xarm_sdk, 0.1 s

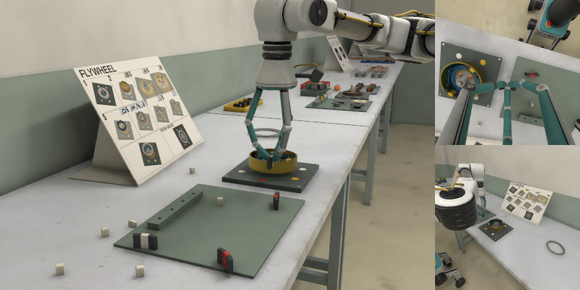R 473 -285 84, 0 0 -100, 25 97 0, 7, tips 0 -10 199, 7 4 199, -10 6 199. Base. Camera 207 598 356, 39 -88 -26, -91 -41 0
arm.set_servo_cartesian([472.9, -285.3, 83.8, 179.8, 0.1, 165.3])
arm.set_gripper_position(36)
arm.move_thumb(0.0, -10.1, 198.9)
arm.move_index(7.1, 4.4, 198.7)
arm.move_middle(-10.2, 5.7, 198.8)
base.move(0.0, 0.0, 0.0)

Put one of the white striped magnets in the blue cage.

arm.set_servo_cartesian([470.7, -338.5, 83.4, 180.1, 0.3, 171.3])
arm.set_gripper_position(0)
arm.move_thumb(0.0, -8.5, 198.5)
arm.move_index(3.8, 5.4, 198.3)
arm.move_middle(-3.6, 1.7, 196.0)
